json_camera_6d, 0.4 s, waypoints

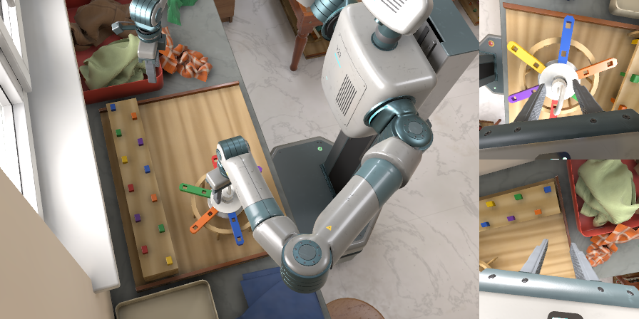R -265 -274 1521, -7 46 89, 7 -88 46, 52. L -35 99 1445, -8 45 89, -83 46 -31, 62. Base. Camera 1465, 7 -46 -89
{"right": {"position": [-0.265, -0.274, 1.521], "rotation": [-0.994, -0.100, -0.032, 0.073, -0.883, 0.464], "gripper": 0.052}, "left": {"position": [-0.035, 0.099, 1.445], "rotation": [0.551, 0.761, -0.341, -0.831, 0.463, -0.309], "gripper": 0.062}, "base": [0.000, 0.000, 0.000]}

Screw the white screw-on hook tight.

{"right": {"position": [-0.265, -0.274, 1.521], "rotation": [-0.994, -0.100, -0.033, 0.074, -0.883, 0.463], "gripper": 0.052}, "left": {"position": [-0.035, 0.099, 1.444], "rotation": [0.996, -0.013, 0.088, 0.051, 0.891, -0.450], "gripper": 0.062}, "base": [0.000, 0.000, 0.000]}
